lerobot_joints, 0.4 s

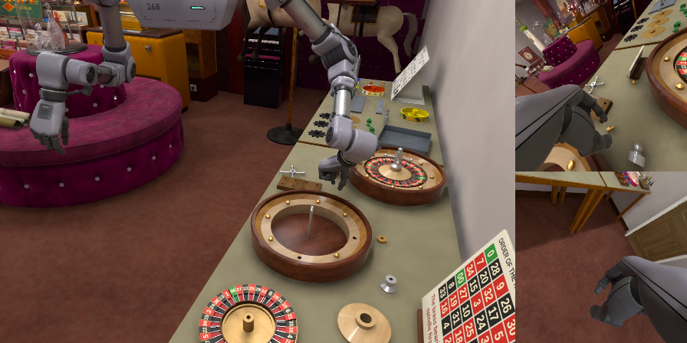R joints -30 11 138 -1 -90 0, 242 -332 230, -32 -20 -93, 94 4 -33, 10, tips 15 29 124, 22 64 126, 5 44 74, -11 40 66, -27 38 59. L joints -31 44 96 61 -93 -137, 102 487 79, -5 11 -99, 76 64 4, 11, tips 15 -28 124, 22 -65 126, 5 -44 74, -11 -40 66, -27 -38 59. Torso joints 658. Base. Camera 1063 326 686, -85 -9 -51, -11 99 2
{"right_j1.pos": -29.6, "right_j2.pos": 11.3, "right_j3.pos": 137.8, "right_j4.pos": -0.5, "right_j5.pos": -90.3, "right_j6.pos": -0.4, "right_grip.pos": 10, "right_thumb_x.pos": 15.2, "right_thumb_y.pos": 29.0, "right_thumb_z.pos": 124.4, "right_index_x.pos": 21.9, "right_index_y.pos": 64.0, "right_index_z.pos": 126.1, "right_middle_x.pos": 5.0, "right_middle_y.pos": 43.7, "right_middle_z.pos": 73.9, "right_ring_x.pos": -11.3, "right_ring_y.pos": 40.1, "right_ring_z.pos": 65.7, "right_little_x.pos": -27.1, "right_little_y.pos": 37.8, "right_little_z.pos": 59.4, "left_j1.pos": -30.9, "left_j2.pos": 43.9, "left_j3.pos": 95.8, "left_j4.pos": 61.3, "left_j5.pos": -93.3, "left_j6.pos": -137.2, "left_grip.pos": 12, "left_thumb_x.pos": 14.8, "left_thumb_y.pos": -28.2, "left_thumb_z.pos": 124.2, "left_index_x.pos": 22.1, "left_index_y.pos": -65.2, "left_index_z.pos": 125.8, "left_middle_x.pos": 5.0, "left_middle_y.pos": -43.5, "left_middle_z.pos": 74.1, "left_ring_x.pos": -11.3, "left_ring_y.pos": -40.2, "left_ring_z.pos": 65.9, "left_little_x.pos": -27.1, "left_little_y.pos": -37.7, "left_little_z.pos": 59.1, "t1.pos": 658.3, "forward.pos": 0.0, "left.pos": 0.0, "turn_left.pos": 0.0}

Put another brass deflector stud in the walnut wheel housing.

{"right_j1.pos": -29.6, "right_j2.pos": 11.3, "right_j3.pos": 137.8, "right_j4.pos": -0.5, "right_j5.pos": -90.3, "right_j6.pos": -0.4, "right_grip.pos": 10, "right_thumb_x.pos": 15.2, "right_thumb_y.pos": 29.0, "right_thumb_z.pos": 124.4, "right_index_x.pos": 21.9, "right_index_y.pos": 64.0, "right_index_z.pos": 126.1, "right_middle_x.pos": 5.0, "right_middle_y.pos": 43.7, "right_middle_z.pos": 73.9, "right_ring_x.pos": -11.3, "right_ring_y.pos": 40.1, "right_ring_z.pos": 65.7, "right_little_x.pos": -27.1, "right_little_y.pos": 37.8, "right_little_z.pos": 59.4, "left_j1.pos": -26.0, "left_j2.pos": 38.5, "left_j3.pos": 87.9, "left_j4.pos": 59.4, "left_j5.pos": -96.0, "left_j6.pos": -149.8, "left_grip.pos": 12, "left_thumb_x.pos": 14.7, "left_thumb_y.pos": -28.0, "left_thumb_z.pos": 124.2, "left_index_x.pos": 21.9, "left_index_y.pos": -65.7, "left_index_z.pos": 125.9, "left_middle_x.pos": 5.0, "left_middle_y.pos": -43.5, "left_middle_z.pos": 74.2, "left_ring_x.pos": -11.5, "left_ring_y.pos": -40.1, "left_ring_z.pos": 65.5, "left_little_x.pos": -27.3, "left_little_y.pos": -37.6, "left_little_z.pos": 59.2, "t1.pos": 658.4, "forward.pos": 0.1, "left.pos": 0.0, "turn_left.pos": 0.0}
